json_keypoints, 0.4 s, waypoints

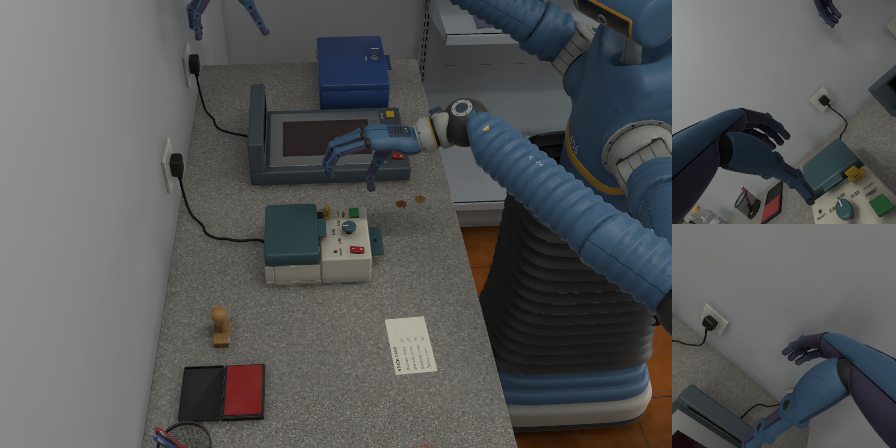R 904 -35 345, 0 0 -100, 100 0 0, 116, tips 15 -27 139, 23 111 142, 6 111 142, -11 111 137. L 673 296 217, 54 1 -84, -84 0 -54, 79, tips 15 5 142, 23 -89 142, 6 -89 142, -10 -89 138. Camera 759 1331 1073, -4 -73 -69, -100 5 0
{"right": {"points": [903.8, -35.0, 464.8, 835.4, -35.2, 344.9, 971.6, -35.3, 344.7], "thumb": [15.0, -27.0, 138.7], "index": [23.0, 110.7, 142.2], "middle": [6.1, 110.9, 142.1], "ring": [-10.6, 111.5, 137.5]}, "left": {"points": [608.6, 295.2, 317.9, 631.8, 295.7, 190.2, 715.0, 296.1, 243.7], "thumb": [14.8, 5.2, 141.7], "index": [23.0, -88.7, 142.3], "middle": [6.2, -88.7, 142.0], "ring": [-10.4, -89.4, 137.5]}}

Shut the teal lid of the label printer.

{"done": true}
